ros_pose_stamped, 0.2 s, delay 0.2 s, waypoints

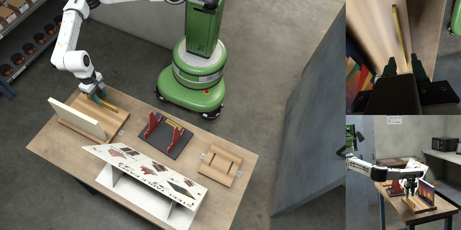R 782 -154 99, 1 18 -98, -100 5 0, 36. Base. Camera 1237 434 1090, -45 -23 -87, -43 90 -1
pose: {position: {x: 0.7822, y: -0.1536, z: 0.0987}, orientation: {x: -0.688, y: 0.720, z: 0.060, w: 0.066}}
gripper: {position: 0.0362}
base: {forward: 0.0000, left: 0.0000, turn_left: 0.000}

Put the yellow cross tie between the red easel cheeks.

pose: {position: {x: 0.7822, y: -0.1536, z: 0.0787}, orientation: {x: -0.694, y: 0.715, z: 0.054, w: 0.066}}
gripper: {position: 0.0192}
base: {forward: 0.0003, left: -0.0003, turn_left: 0.000}
